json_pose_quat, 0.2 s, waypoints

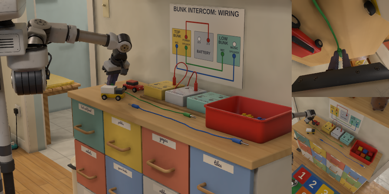R 561 522 35, -23 43 -87, -89 -45 1, 12. Camera 355 -1615 548, 16 95 -26, 98 -17 -2
{"arm": {"position": [0.561, 0.522, 0.035], "rotation": [0.130, -0.823, 0.508, 0.217], "gripper": 0.012}}

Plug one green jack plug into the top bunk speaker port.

{"arm": {"position": [0.576, 0.502, 0.089], "rotation": [0.103, -0.851, 0.480, 0.188], "gripper": 0.000}}
